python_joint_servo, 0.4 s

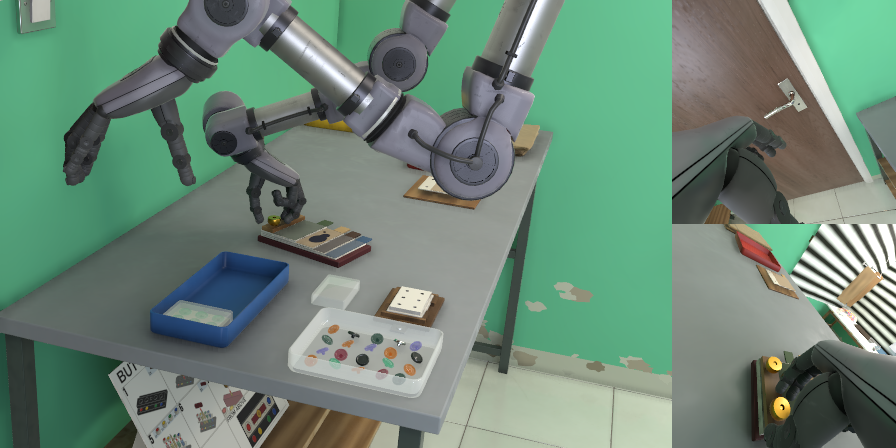R joints 20 -2 48 -15 -103 159, 384 -322 50, 1 0 -100, -92 -40 -1, 35, tips 15 22 124, 23 72 126, 5 72 125, -11 40 66, -27 37 59. L joints 11 5 116 4 -89 2, 506 290 318, 0 0 -100, -100 0 0, 96, tips 15 12 123, 26 -105 124, 5 -106 125, -16 -106 122, -40 -102 103. Torso joints 742. Base. Camera 297 1235 626, -2 -94 -35, -100 -1 6
right.servo_j([0.355, -0.031, 0.844, -0.268, -1.791, 2.778])
right.gripper.move(0.035)
right.move_thumb(0.015, 0.022, 0.124)
right.move_index(0.023, 0.072, 0.126)
right.move_middle(0.005, 0.072, 0.125)
right.move_ring(-0.011, 0.040, 0.066)
right.move_little(-0.027, 0.037, 0.059)
left.servo_j([0.184, 0.081, 2.021, 0.072, -1.556, 0.036])
left.gripper.move(0.096)
left.move_thumb(0.015, 0.012, 0.123)
left.move_index(0.026, -0.105, 0.124)
left.move_middle(0.005, -0.106, 0.125)
left.move_ring(-0.016, -0.106, 0.122)
left.move_little(-0.040, -0.102, 0.103)
torso.move(0.742)
base.move(0.000, 0.000, 0.000)

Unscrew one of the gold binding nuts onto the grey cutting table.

right.servo_j([0.400, -0.003, 0.798, -0.146, -1.828, 2.920])
right.move_index(0.023, 0.072, 0.125)
right.move_little(-0.027, 0.038, 0.059)
left.servo_j([0.185, 0.081, 2.020, 0.072, -1.558, 0.036])
